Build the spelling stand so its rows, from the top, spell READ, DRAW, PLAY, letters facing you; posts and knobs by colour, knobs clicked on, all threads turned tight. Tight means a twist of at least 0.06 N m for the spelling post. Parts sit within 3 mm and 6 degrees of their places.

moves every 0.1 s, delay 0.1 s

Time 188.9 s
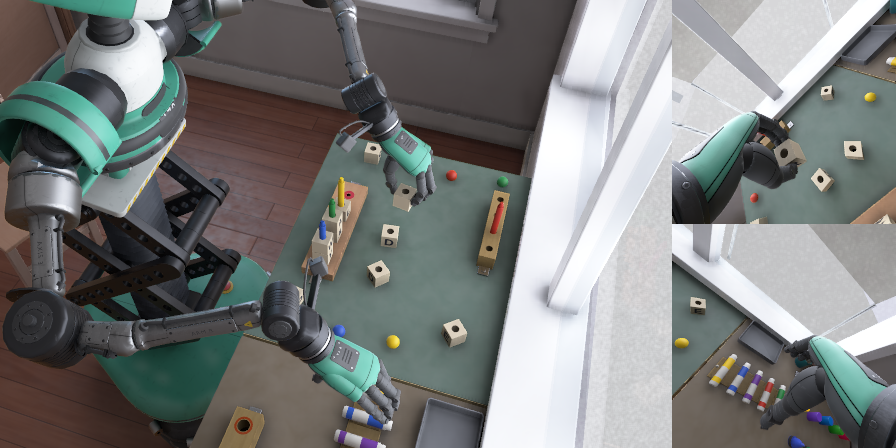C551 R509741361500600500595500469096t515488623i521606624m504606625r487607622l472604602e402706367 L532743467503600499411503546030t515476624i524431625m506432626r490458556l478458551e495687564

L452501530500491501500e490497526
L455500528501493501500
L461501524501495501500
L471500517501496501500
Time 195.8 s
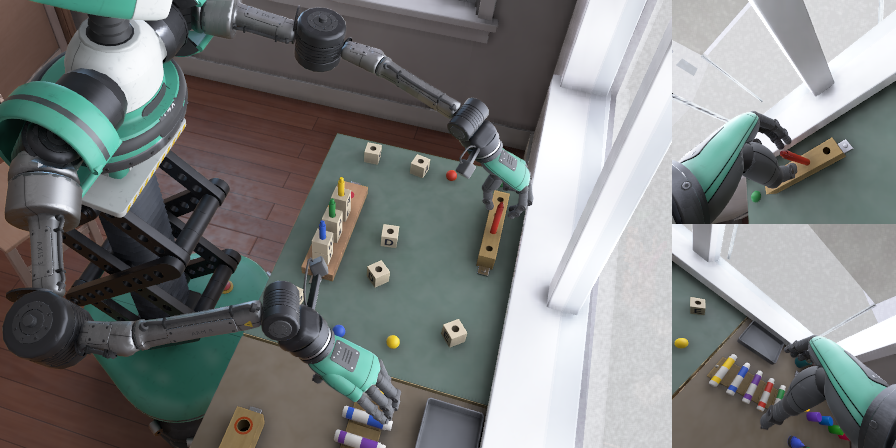C551 R509741361500600500595500469096t515488623i521606624m504606625r487607622l472604602e402706367 L588760468500600500405500531028t515475625i524432625m507432626r490460566l479461560e495699523

Lt500495500i500505500m500506500
Lt500496500i500505500m500506500
Lt500495500i500505500m500506500
Lt500495500i500505500m500506499
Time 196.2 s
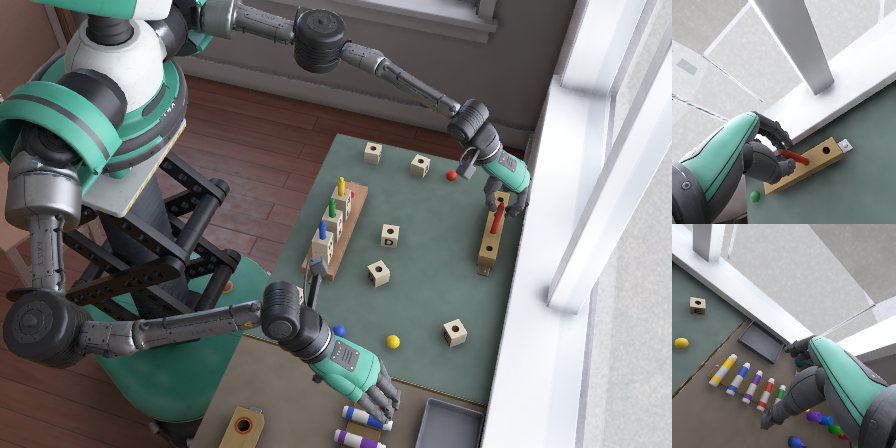C551 R509741361500600500595500469096t515488623i521606624m504606625r487607622l472604602e402706367 L588760468500600500405500531014t515468625i524438625m507440626r490460566l479461560e495699522

Lt500495500i500505500m500506499
Lt500499500i500506500m500501500
Lt500496498i499502499m499502499l500500499
Lt500493498r500500498l500500498
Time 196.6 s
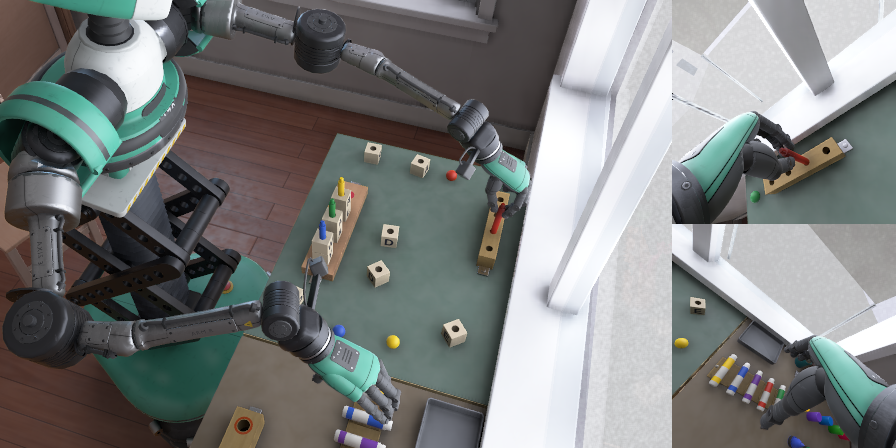C551 R509741361500600500595500469096t515488623i521606624m504606625r487607622l472604602e402706367 L588760468500600500405500531007t515466625i525444626m507445626r490460566l479461560e495699522

Lt501492498i499502499m500504499r500500497l501500497
Lm500503499r500500497
Li499505499r500500497l501499498
L499496500
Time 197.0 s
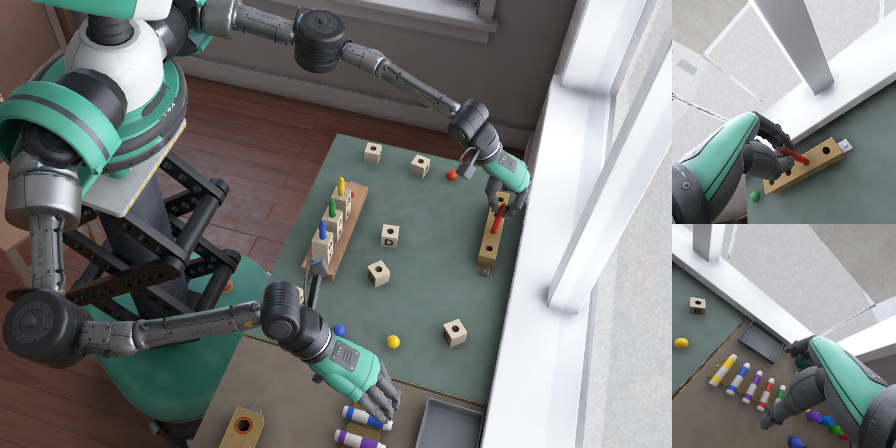C551 R509741361500600500595500469096t515488623i521606624m504606625r487607622l472604602e402706367 L588760468500600500405500531006t515464625i524442626m506446626r490460563l479461557e495699522

L499490500
L500482500i499504499r500499499l500500499
L500477501
L496476502500499500500
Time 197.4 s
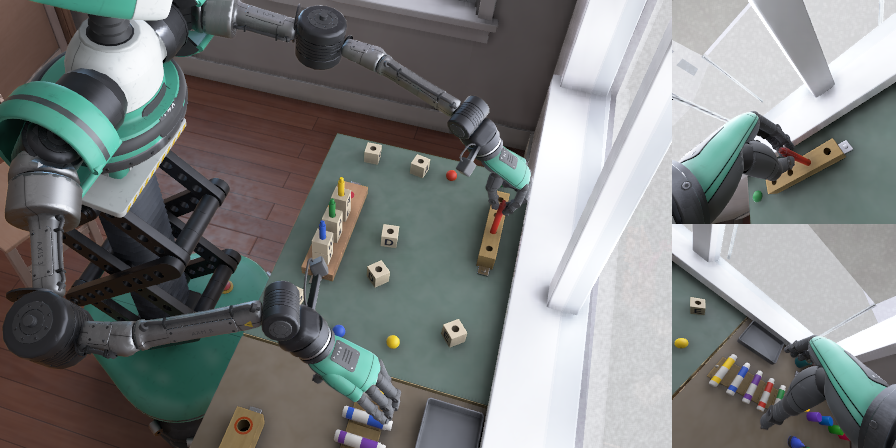C551 R509741361500600500595500469096t515488623i521606624m504606625r487607622l472604602e402706367 L588757468500600500405500531006t515464625i524443626m506446626r490459562l479460556e496698524

L487482505500498500500e506485530
L476488511500494500500
L464492517500490500500
L455494520500487500500
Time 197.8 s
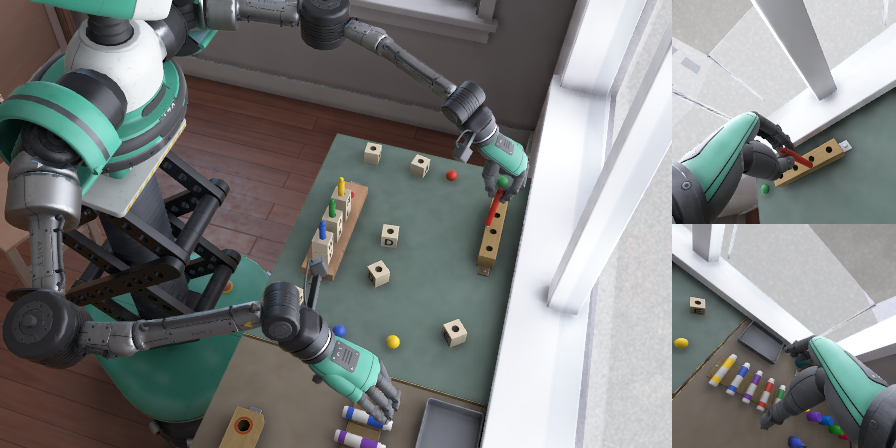C551 R509741361500600500595500469096t515488623i521606624m504606625r487607622l472604602e402706367 L581749471501600500403500526006t515464625i524443626m506446626r490459561l479460555e498691541

L450496521500484501500
L448498522500481501500e495491537
L447498522500478501500e495491528
L447499523501477501500e495493522
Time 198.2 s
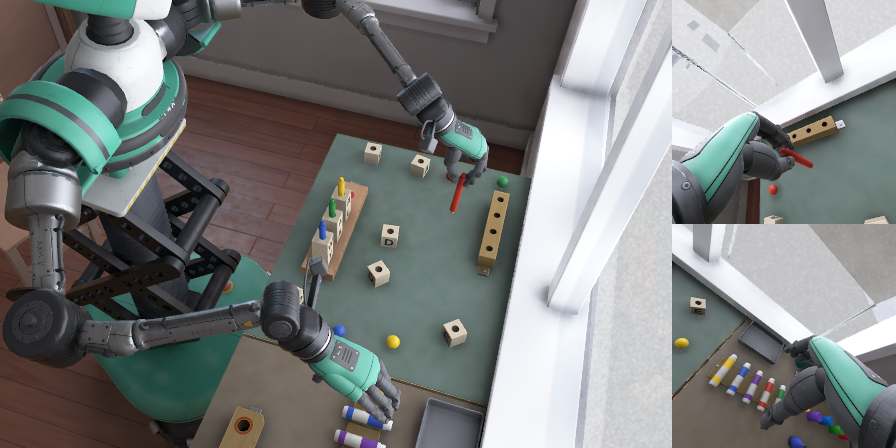C551 R509741361500600500595500469096t515488623i521606624m504606625r487607622l472604602e402706367 L564747478501600500400501506006t515464625i524443626m506446626r490459561l479460555e497688554

L448499522501477501500e495496518
L448500523501477501500e496498514
L448500522500477501500e496499513
L448501522500479501500e496501511
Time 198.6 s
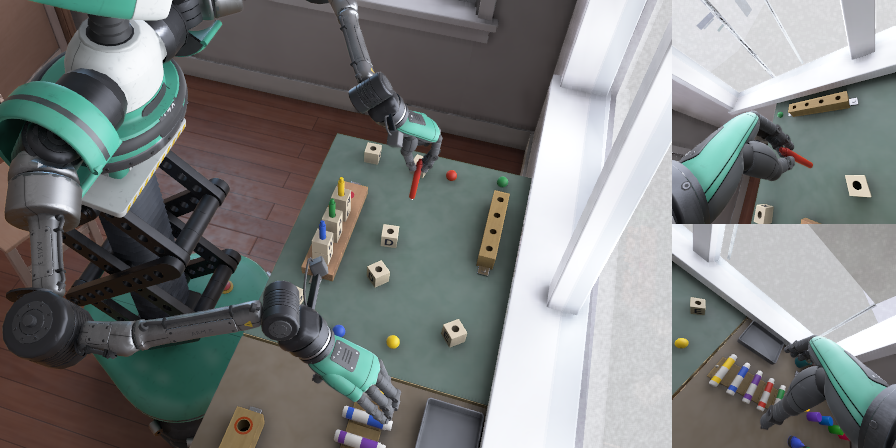C551 R509741361500600500595500469096t515488623i521606624m504606625r487607622l472604602e402706367 L543747488501600500403501475006t515464625i524443626m506446626r490459561l479460555e495686563

L448501522501481501500e496502511
L450502521501483502500e497503509
L457503518501487502500
L467503514501491501500
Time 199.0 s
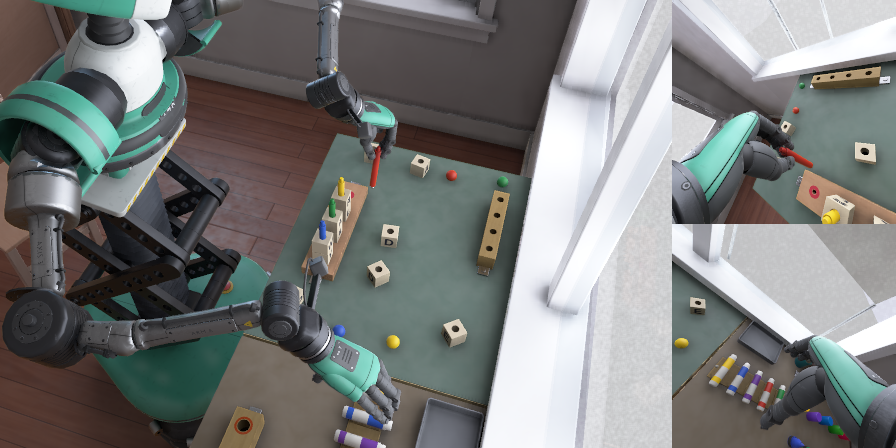C551 R508741361500600500595500469096t515488623i521606624m504606625r487607622l472604602e402707367 L520748497501600499415501448006t515464625i524443626m506446626r490459561l479460555e493687569

L479503509501495501500
L487504505500497501500t500494498i499504498m500502499
hold
hold
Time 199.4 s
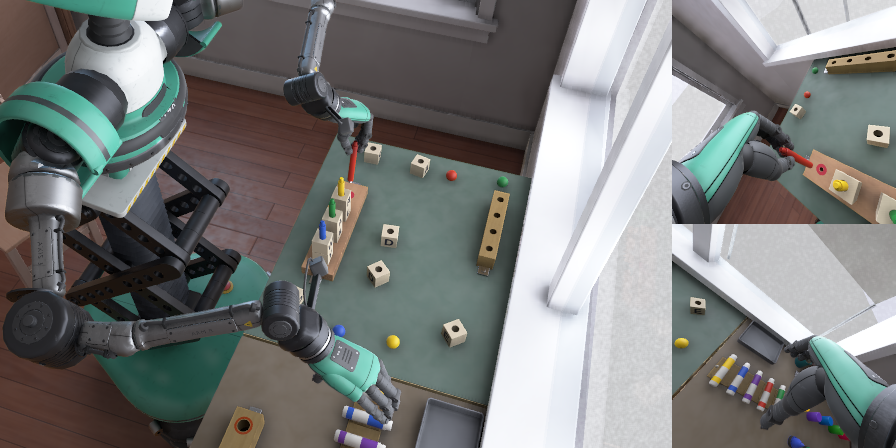C551 R509741361500600500595500469096t515488623i521606624m504606625r487607622l472604602e402707367 L513749501501600500418500442006t515464625i524443626m506446626r490459561l479460555e493688570

hold
L499503498501500500500
L498506495501500499500
L497510492501500498500
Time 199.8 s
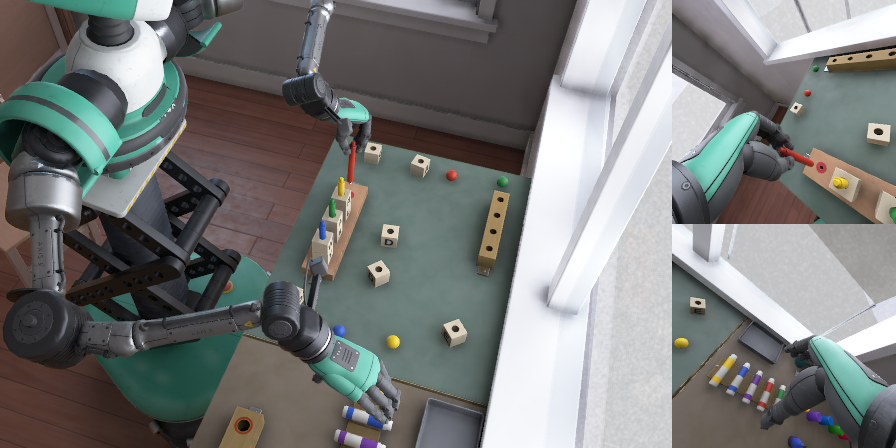C551 R509741361500600500595500469096t515488623i521606624m504606625r487607622l472604602e402707367 L512750500501600500419501442006t515465624i524443626m506446626r490459561l479460555e493689568

L497512492501500497500
L497511493
L498508496
hold
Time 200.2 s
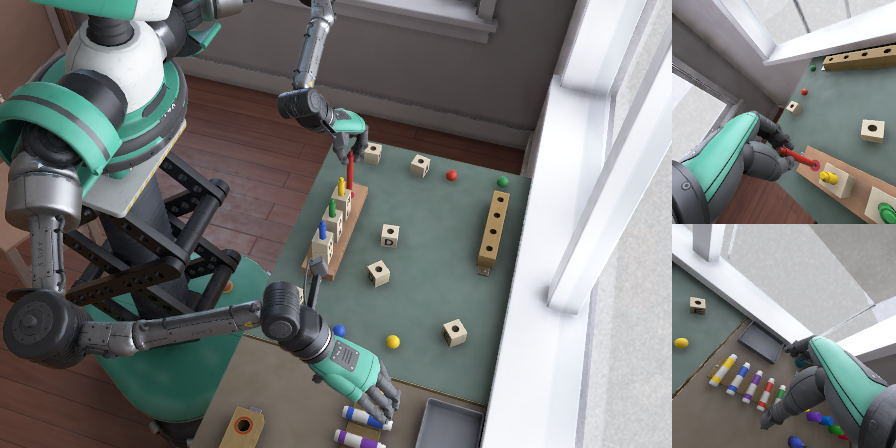C551 R509741361500600500595500469096t515488623i521606624m504606625r487607622l472604602e402707367 L511754497504600501419504442006t515465624i524443626m506446626r490459561l479460555e495691564

hold
hold
L500500500
L500501501
L500502501
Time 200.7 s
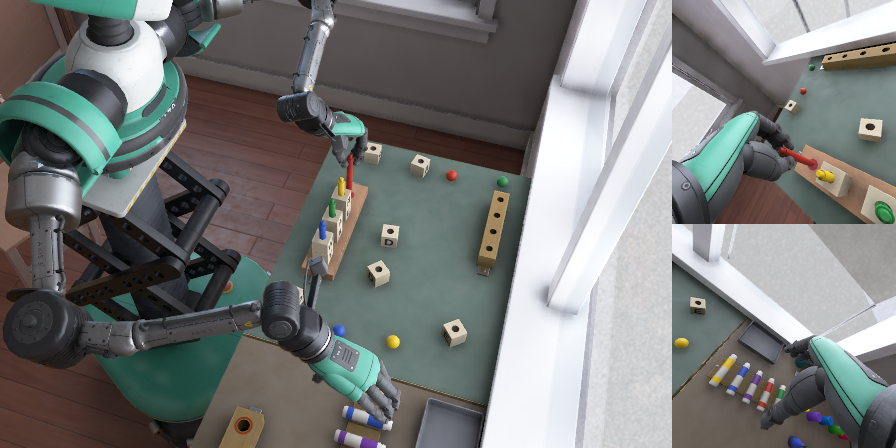C551 R509741361500600500595500469096t515488623i521606624m504606625r487607622l472604602e402707367 L511755497504600501419504442006t515465624i524443626m506446626r490459561l479460555e495691564

L500503502
L500505501
L500505500
L500503499
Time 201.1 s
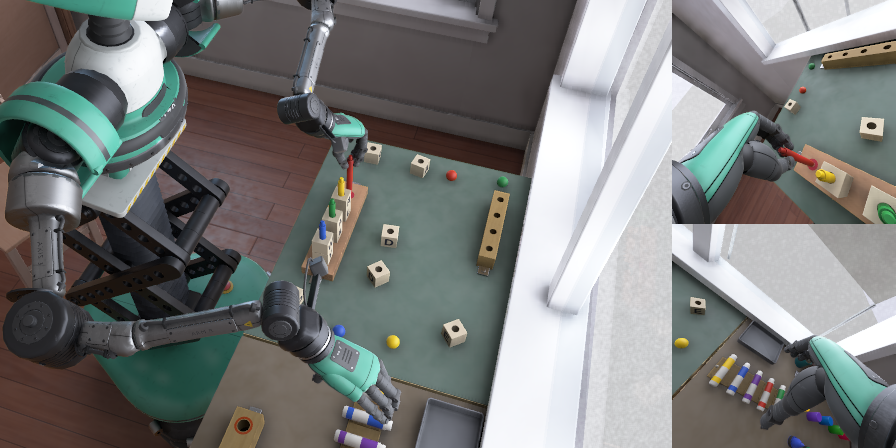C551 R509741361500600500595500469096t515488623i521606624m504606625r487607622l472604602e402707367 L511757498503600501419503442006t515465625i524443625m506446625r490459561l479460555e495692564

L500501500
hold
hold
L500501501500513500500t501490497i499506498m500503498r500500499l500500499e496494509
L500501501500527500500t501486496i499508498m500505498r499499498l500499498
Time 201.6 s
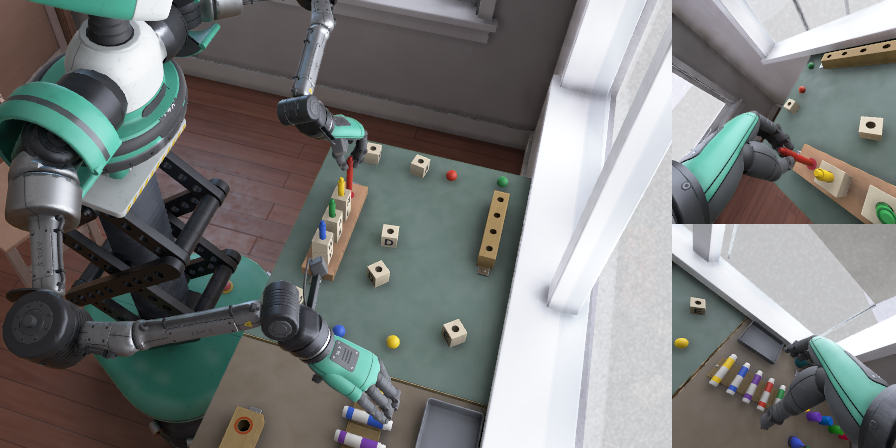C551 R509741361500600500595500469096t515488623i521606624m504606625r487607622l472604602e402706367 L511757497504600501416504446005t515464624i524443625m506446625r490459561l479460555e494692566

L501501501500543500500t501484495i498509497m500506498r499500497
L501502501500553500500r500499497l500499498e474491551
L501502501500559500500i498508497l500499498
L501501501500560500500r500499498l500499498
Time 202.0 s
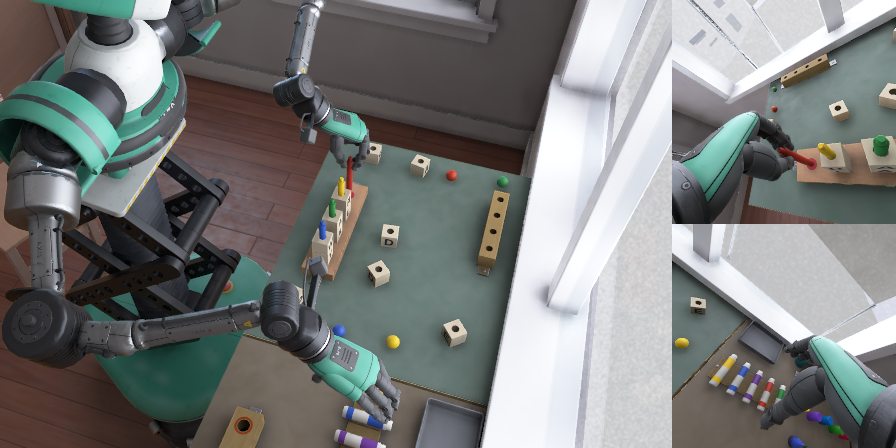C551 R508741361500600500595500469096t515488623i521606624m504606625r487607622l472604602e402707367 L511757498504600499401504511004t514464624i524444625m507447625r490458558l478459552e485688583

L501502501499556500500e463497542
L500502501499552501500
L500502501499546501500e482493517
L501502501499541500500
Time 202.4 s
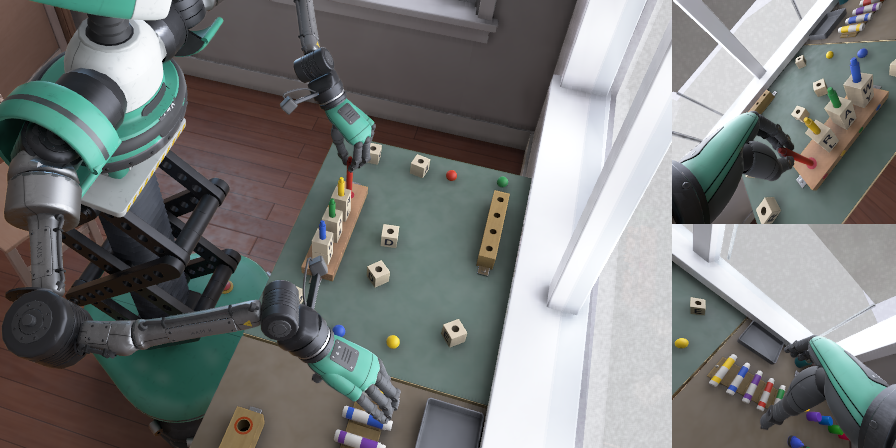C551 R508741361500600500595500469096t515488623i521606624m504606625r487607622l472604602e402706367 L511757498502600498428503570004t514464624i524444626m507446626r490457557l478458551e475687595

L501502500499537500500
L501502500500535500500
L501502501500535501500e509493492
L501502500500536501500
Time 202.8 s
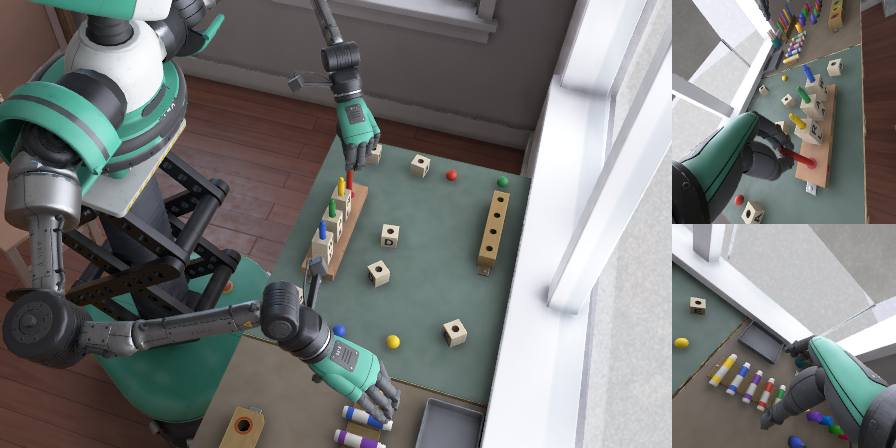C551 R508741361500600500595500469096t515488623i521606624m504606625r487607622l472604602e402706367 L511757497501600497472503596004t514464624i524444626m507446626r490458557l478458551e474685596

L501501500500537501500
L501502500500544501500
L501501499500553501500e528506468
L500501499500559501500
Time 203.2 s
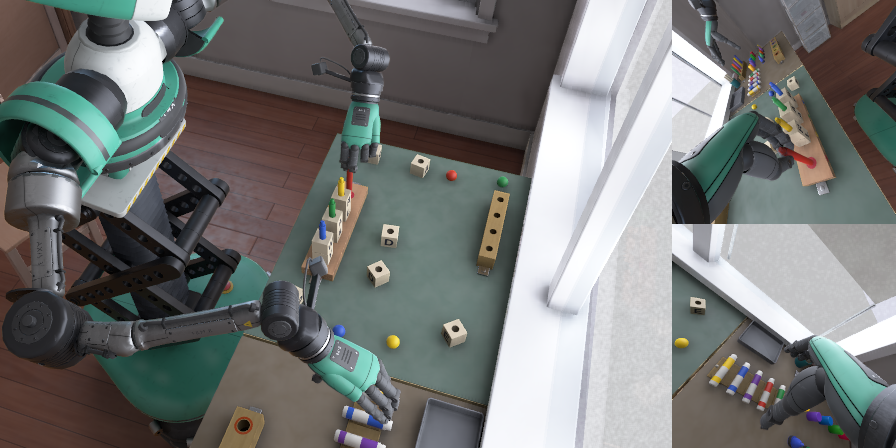C551 R508741361500600500595500469096t515488623i521606624m504606625r487607622l472604602e402707367 L512758497499600498537502593004t515463624i524443626m507446626r490458557l478458551e483685587

L500501499500561501500e532504451
L500501499500561501500
L499500499500561501500t502486495i498510496m499507496r500499499e524502447
L499499499500561501500e519499448
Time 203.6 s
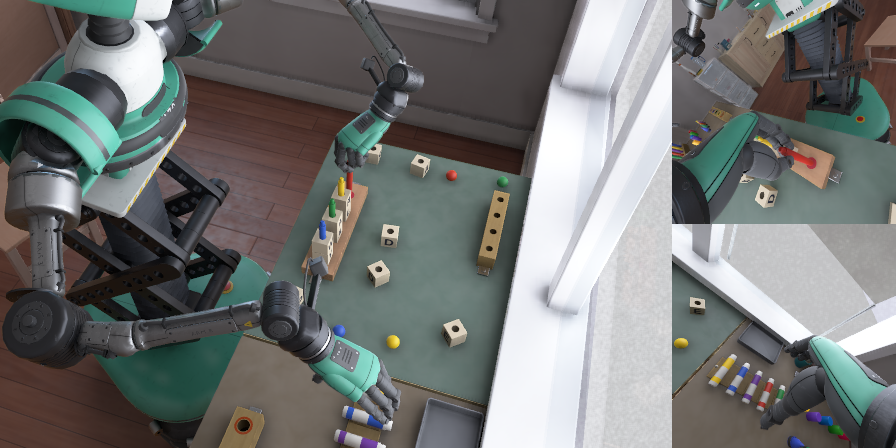C551 R509741361500600500595500469096t515488623i521606624m504606625r487607622l472604602e402706367 L512758497497600499590503544004t515463624i524443626m507446626r490457556l478458551e491687572

L499498499501561500500
L499497499501560500500t502489497i498507498m500504498e509495458
L499497500501559500500i497508497m500505498
L499496500501551500500t502487496i497509497e503491473
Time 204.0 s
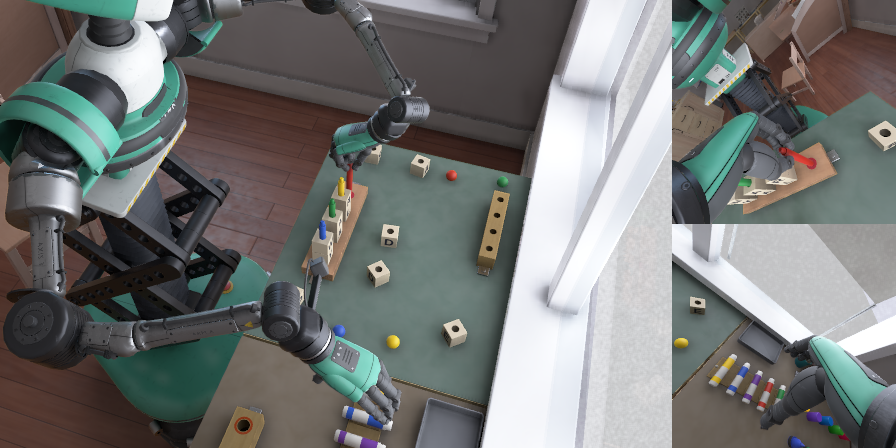C551 R509741361500600500595500469096t515488623i521606624m504606625r487607622l472604602e402706367 L511757497498600502588503453004t515464625i524443626m507446626r490457556l478458551e498686550

L499496500501540500500t502485495i498510496m499506497e501491483
L500496501500524500500e500492492
L500496501500510500500
hold
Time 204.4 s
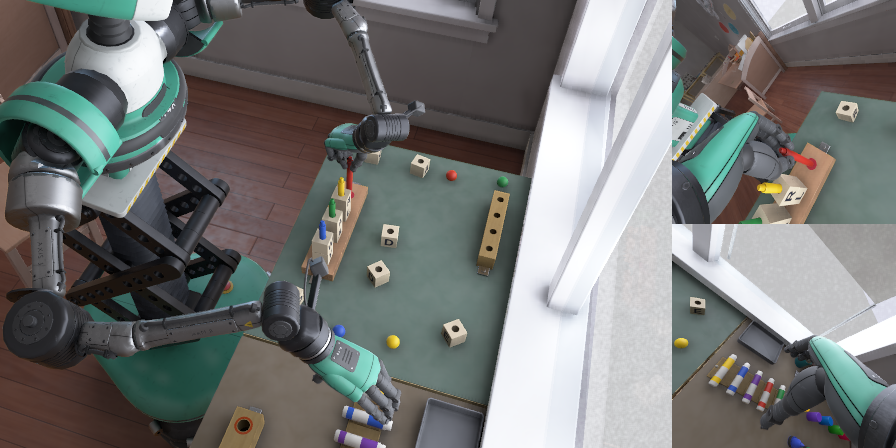C551 R509741361500600500595500469096t515488623i521606624m504606625r487607622l472604602e402706367 L511757497499600503564503423004t515464625i525444625m506447626r490457556l478458551e498683545

hold
L500497500t501491497i498505498m500504498
Lt500498500i500501500m500501500
Lt500501500i500499500m500499500
Lt500502500i500499500m500498500
Li500498499m500498499
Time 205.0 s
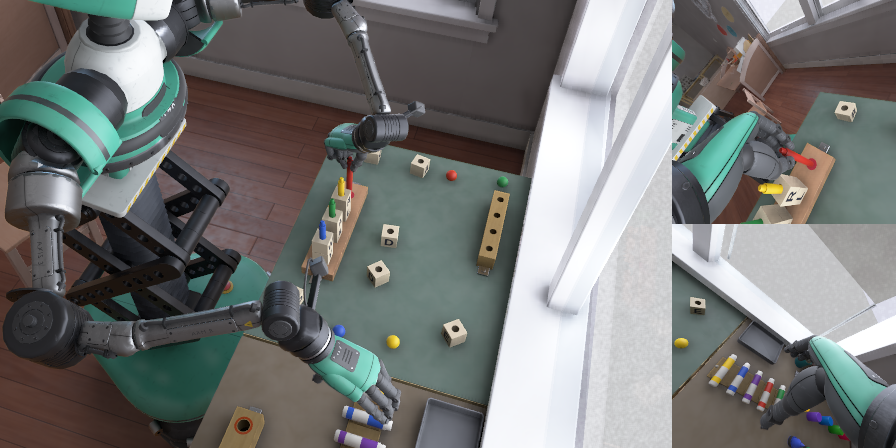C551 R509741361500600500595500469096t515488623i521606624m504606625r487607622l472604602e402706367 L511757497499600504564504423007t515465625i525442626m506445626r490457556l478458551e498683545

Lt500502500i500498500m500498500
Lt500506500i500493500m500490500r500502502l500501502
Li499493500m500488499r500503504
Li499495500m500491499r500502507l501502505
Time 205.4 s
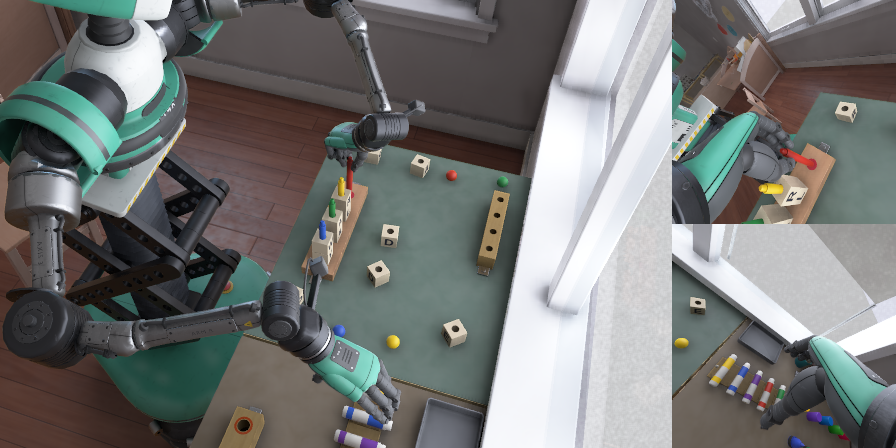C551 R509741361500600500595500469096t515488623i521606624m504606625r487607622l472604602e402706367 L511756497499600504564503423016t515469625i525438626m506439626r490458557l478459552e498683545

Lm501498500l501501503
Lr500500503
Lr500500502l501501503
L499500500500495500500m500501500r500500502
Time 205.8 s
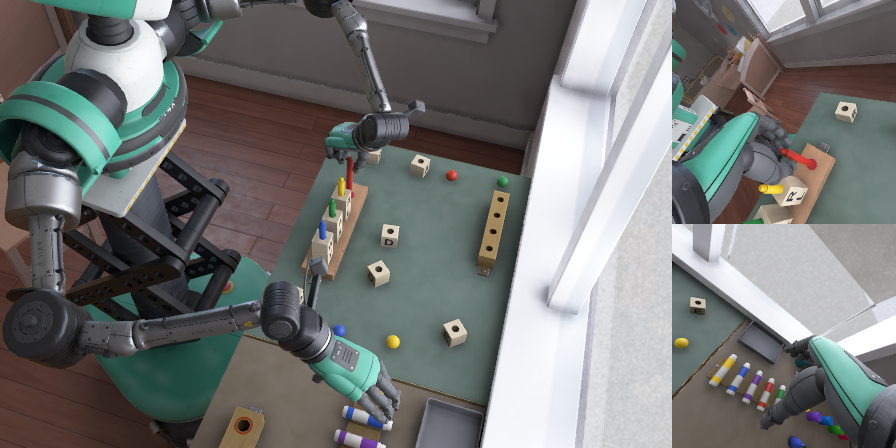C551 R509741361500600500595500469096t515488623i521606624m504606625r487607622l472604602e402706367 L511756497499600504564503423023t515472625i524434626m507434626r490459563l479460556e498683545

L499500501499484499500r500500502
L499501501499469498500r500500502l500500502
L500502502499454498500e497505524
L500502502498445499500
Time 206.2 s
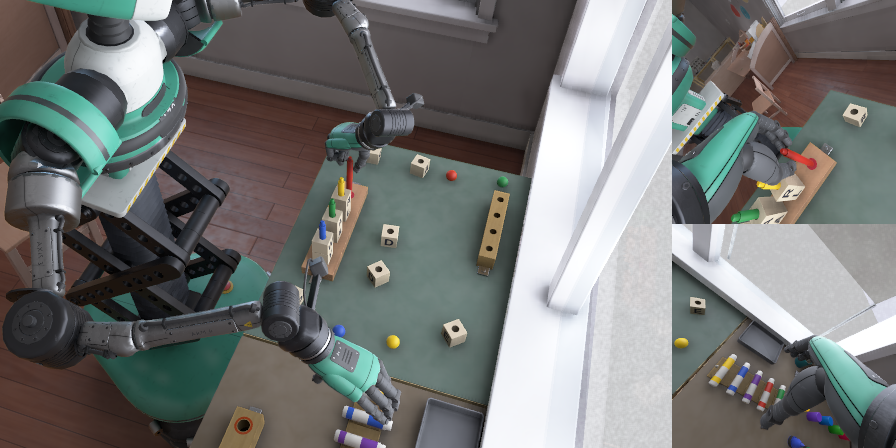C551 R509741361500600500595500469096t515488623i521606624m504606625r487607622l472604602e402706367 L511757497500600503579502439023t515472625i524434626m506435626r490460565l479461559e498684548

L500500501498441499500e491501541
L499500501498440499500
L500500500499440499500
L500500500499440499500e479498549
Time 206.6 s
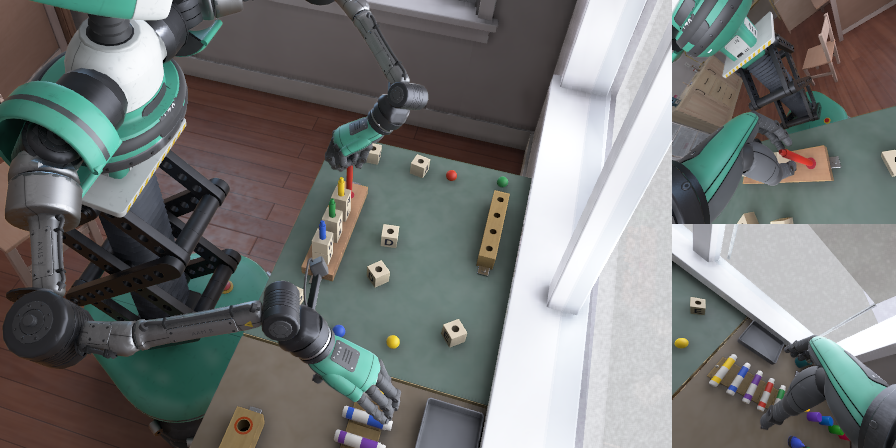C551 R509741361500600500595500469096t515488623i521606624m504606625r487607622l472604602e402706367 L511757497501600501597499524023t515472625i524434626m506435625r490460566l479461560e493686568

L500500500499440500500
L500499500499440500500
L500500501499442500500e472496540
L500499500500445499500
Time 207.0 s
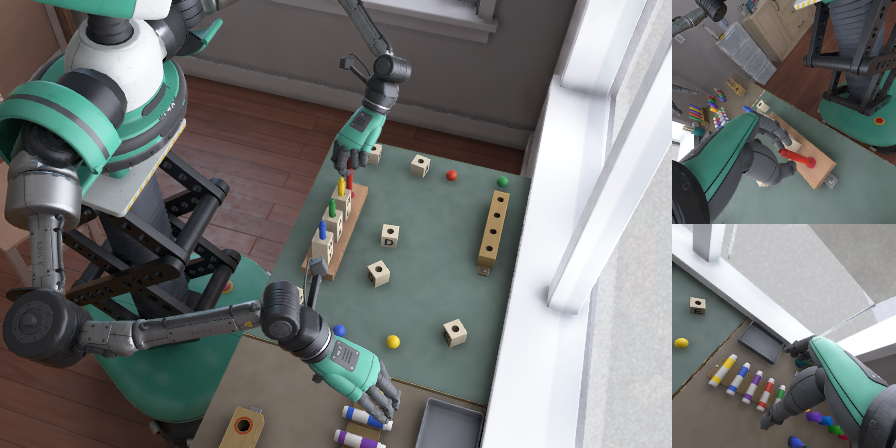C551 R509741361500600500595500469096t515488623i521606624m504606625r487607622l472604602e402706367 L511758497500600501548499588023t515472625i524434626m506435625r490460566l479461560e483685586

L500499500500451499500
L499499499499457499500
L499499499499461500500
L499499499499462500500e490506510
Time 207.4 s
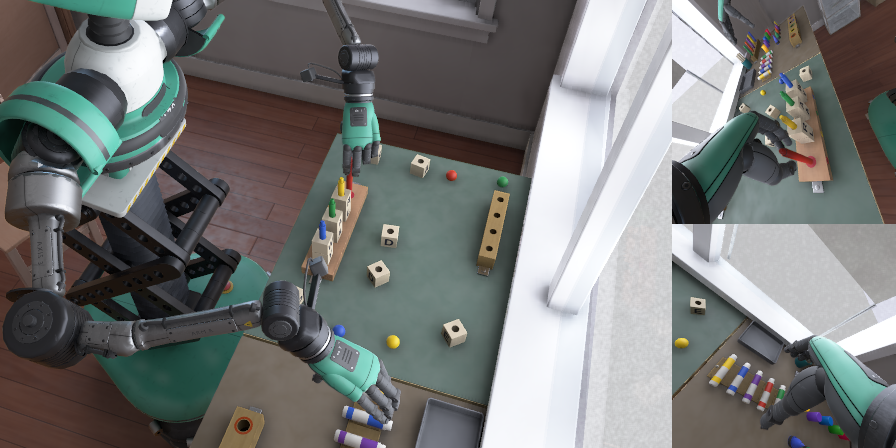C551 R509741361500600500595500469096t515488623i521606624m504606625r487607622l472604602e402706367 L511757497501600501484499599023t515472625i524434626m506435625r490460566l479461560e476683593

L499499499500462500500e493516508
L500500500500460500500e497518505
L501500500500455500500e505519495
L502500500500449499500
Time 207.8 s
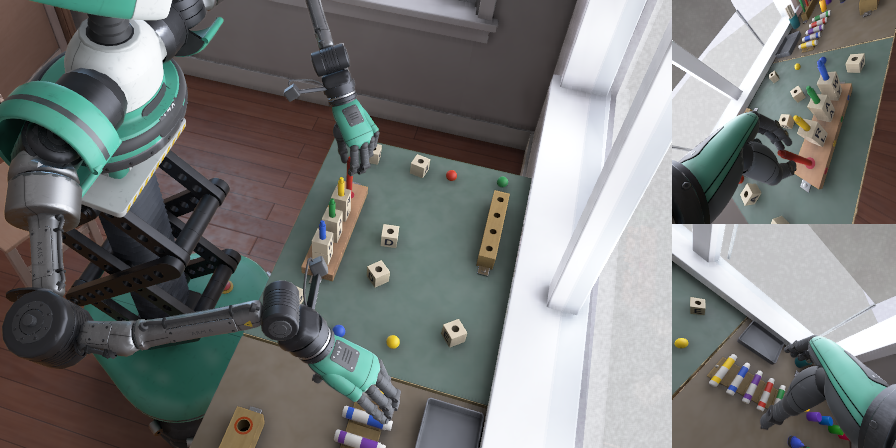C551 R509741361500600500595500469096t515488623i521606624m504606625r487607622l472604602e402706367 L511757497500600500435499576023t515472625i524434626m506435625r490460566l479461560e475689595

L502499500500444499500
L501499500500441499500t500496500i500502500m500502500
L501499500501440499500t500493500i500505500m500505500
L500500500501440500500i500506500m500506500e533510447
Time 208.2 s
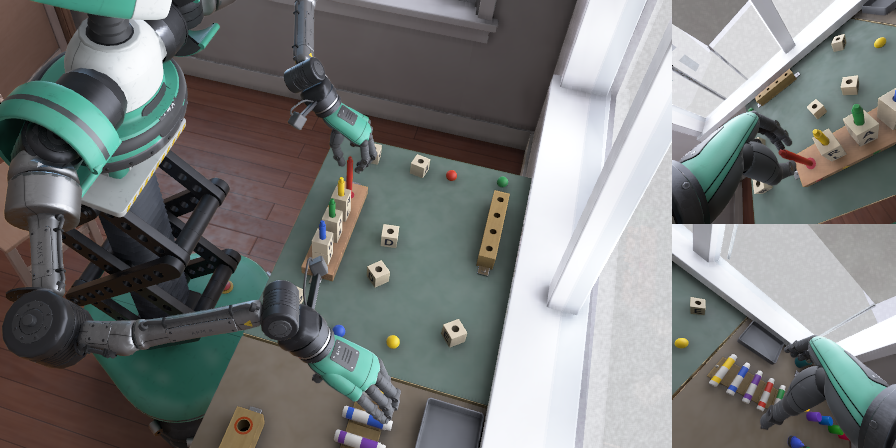C551 R508741361500600500595500469096t515488623i521606624m504606625r487607622l472604602e402706367 L512757497500600499402500520022t515471625i524435626m506435626r490460566l479461560e483692587

L500500500501448500500t500493500i500506500m500506500
L500499500502459500500t500499499i500506500m500506500
L500500501502475500500i500506500m500506500
Lt501500499i500506500m500506500
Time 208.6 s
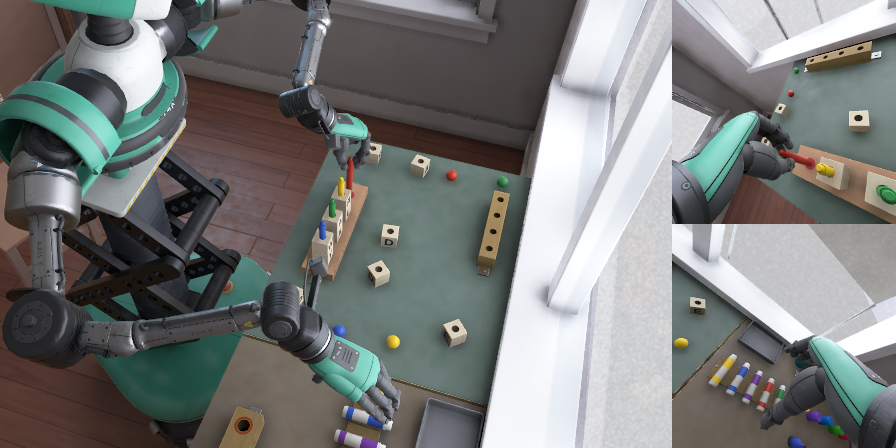C551 R508741361500600500595500469096t515488623i521606624m504606625r487607622l472604602e402706367 L512757497501600499416500446009t514467625i524443626m507443626r490460566l479461560e493698567

Lt501496499m500502499
Lt502490498i499502499m499503498r500500499l500500499
L499500500500510501500t502484496i498504498m499504497r500500497l500500497
L500500500500523501500i498504497m499505497l501500497
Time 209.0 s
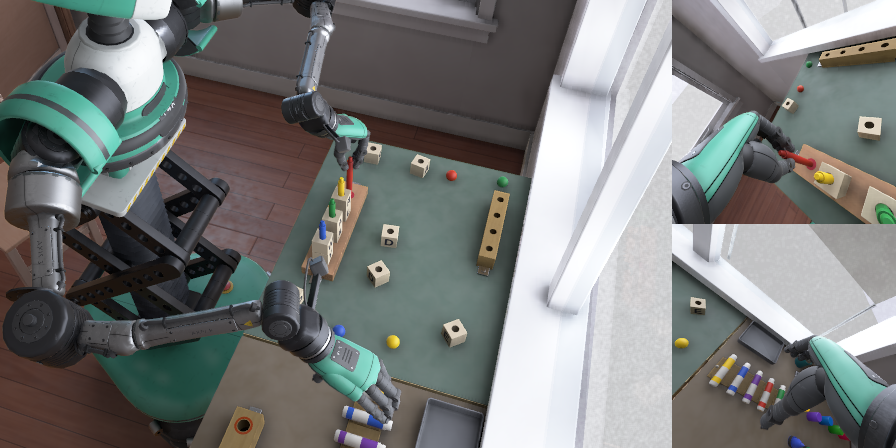C551 R509741361500600500595500469096t515488623i521606624m504606625r487607622l472604602e401706367 L512757497501600500418501443006t514466625i524446626m506445626r490460566l479461559e493698567

L500500500500539500500t501486496i499506497m500506497r500500497e487487533
L500500500500551500500t501485495i499508497m500507497r500500497l501499497
L500500500500558500500t501483494m500507497
L500500500499560500500t501481493i498508497m500508496r500500497l500500498
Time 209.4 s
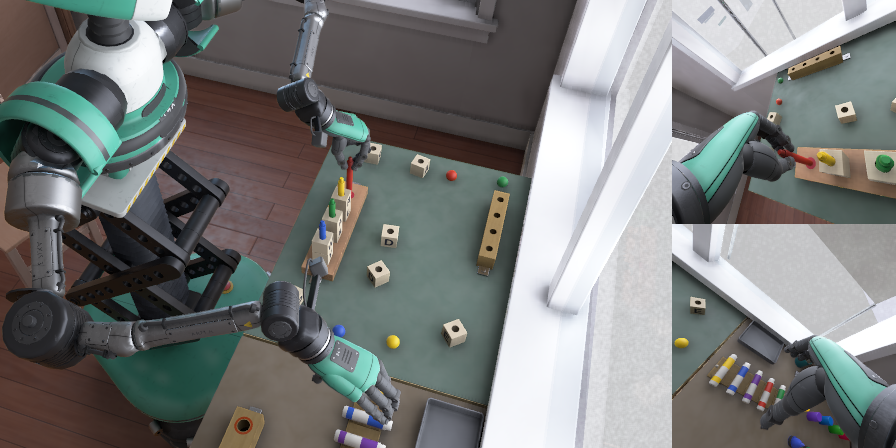C551 R508741361500600500595500469096t515488623i521606624m504606625r487607622l472604602e402707367 L511757497500600501400500497004t515465625i524447625m506445625r490460562l479460555e485693583

L500500500499558500500r500500497l500500498e466492540
L500500500499554500500l500500498e474489527
L500500500499550500500m499509496r500499497l500499498
L500500500499545500500
